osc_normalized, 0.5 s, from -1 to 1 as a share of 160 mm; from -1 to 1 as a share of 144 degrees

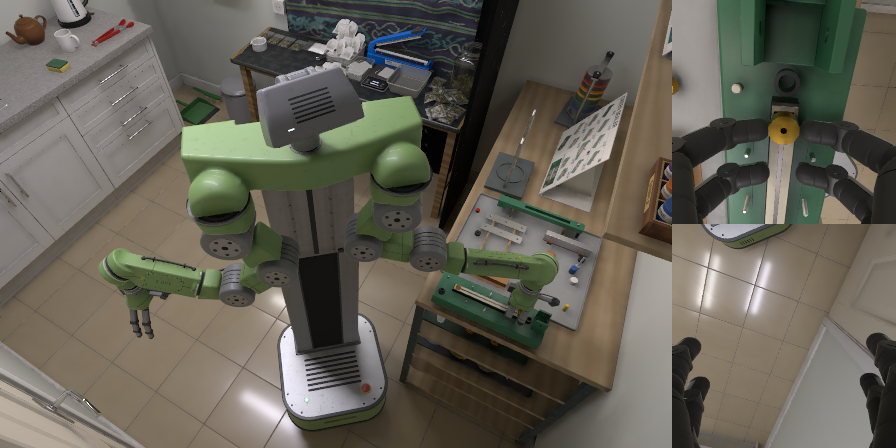R 21 -514 143, 0 0 -100, 95 -31 0, 126, tips 18 -74 147, 18 74 147, -18 74 147, -18 -74 147. L 196 575 72, 0 0 -100, 80 -60 0, 20, tips 18 18 130, 18 -18 131, -18 -18 130, -18 17 130. Base. Camera 730 -35 1341, -61 8 -79, 17 98 -4

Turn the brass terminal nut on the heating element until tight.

[0.000, 0.000, 0.000, 0.000, 0.000, 0.000, -1.00, 0.000, 0.000, 0.000, 0.000, 0.000, 0.000, 0.000, 0.000, 0.000, 0.000, 0.000, 0.000, 0.000, 0.000, 0.000, 0.000, 0.000, 0.001, 0.64, 0.000, 0.020, 0.001, 0.000, -0.021, 0.003, 0.000, 0.037, 0.001, 0.000, -0.044, 0.000, 0.000, 0.000, 0.000]
